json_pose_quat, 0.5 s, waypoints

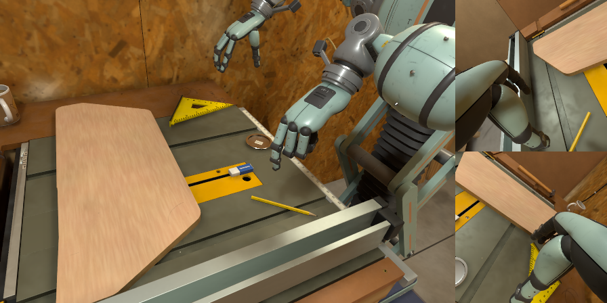R 435 -287 195, 0 0 -100, 100 1 0, 96, tips 15 -8 124, 21 102 125, 4 103 125, -12 103 122. L 514 85 168, 0 0 -100, -97 -23 0, 50, tips 15 -1 124, 15 -90 124, 6 -43 75, -10 -40 66. Camera 823 417 488, -38 -71 -59, -90 43 6
{"right": {"position": [0.435, -0.287, 0.195], "rotation": [0.001, -0.705, -0.709, 0.000], "gripper": 0.096, "thumb": [0.015, -0.008, 0.124], "index": [0.021, 0.102, 0.125], "middle": [0.004, 0.103, 0.125], "ring": [-0.012, 0.103, 0.122]}, "left": {"position": [0.514, 0.085, 0.168], "rotation": [0.002, 0.785, -0.619, -0.001], "gripper": 0.050, "thumb": [0.015, -0.001, 0.124], "index": [0.015, -0.090, 0.124], "middle": [0.006, -0.043, 0.075], "ring": [-0.010, -0.040, 0.066]}}

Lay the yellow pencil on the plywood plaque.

{"right": {"position": [0.435, -0.287, 0.194], "rotation": [0.001, -0.705, -0.710, -0.001], "thumb": [0.015, -0.009, 0.124], "index": [0.021, 0.103, 0.125]}, "left": {"position": [0.497, 0.070, 0.082], "rotation": [0.000, 0.880, -0.475, 0.001], "gripper": 0.023, "thumb": [0.016, -0.021, 0.106], "index": [0.017, -0.071, 0.107]}}
